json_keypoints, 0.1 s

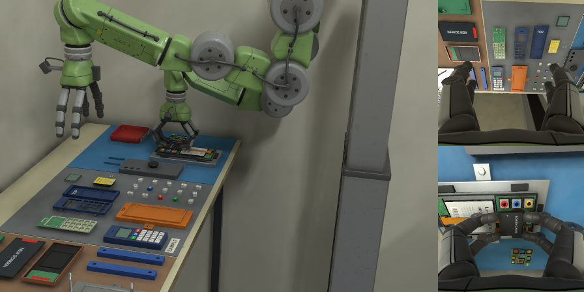R 438 -173 886, 0 0 -100, 100 0 0, 36, tips 18 -26 130, 18 26 130, -18 26 130, -18 -26 130. L 542 284 1110, 0 0 -100, 0 -100 0, 126, tips 18 74 147, 18 -74 147, -18 -74 147, -18 74 147. Base. Camera -27 1606 1616, 17 -92 -37, -98 -20 4
{"right": {"points": [437.7, -173.6, 1005.8, 410.2, -173.1, 885.7, 466.4, -173.0, 885.9], "thumb": [18.4, -26.2, 130.4], "index": [18.4, 26.0, 130.4], "middle": [-18.4, 25.8, 130.2], "ring": [-18.4, -26.0, 130.4]}, "left": {"points": [542.1, 283.8, 1230.1, 541.8, 210.8, 1110.1, 541.8, 356.9, 1110.2], "thumb": [18.4, 74.0, 146.6], "index": [18.4, -74.1, 146.5], "middle": [-18.4, -74.1, 146.5], "ring": [-18.4, 74.1, 146.5]}, "base": [0.0, 0.0, 0.000]}

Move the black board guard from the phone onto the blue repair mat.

{"right": {"points": [437.4, -173.8, 1004.4, 411.1, -173.3, 884.3, 464.2, -173.2, 884.4], "thumb": [18.4, -23.2, 130.4], "index": [18.4, 23.0, 130.4], "middle": [-18.4, 23.8, 130.2], "ring": [-18.4, -23.0, 130.4]}, "left": {"points": [542.4, 283.3, 1230.0, 542.2, 210.4, 1109.9, 542.1, 356.5, 1110.1]}}
